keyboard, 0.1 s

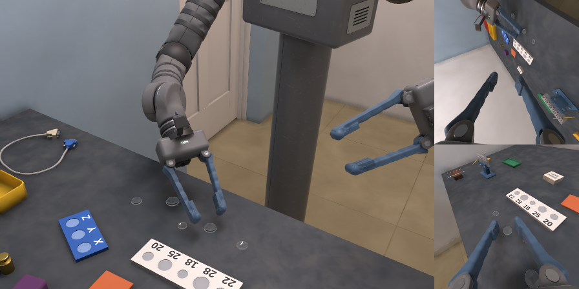R -16 546 606, 37 55 -75, -89 0 -45, 37. L 208 363 545, -90 38 -19, 43 81 -41, 44. Camera 1389, 0 55 84, 100 0 0

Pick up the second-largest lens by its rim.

R> d1 f4 s1
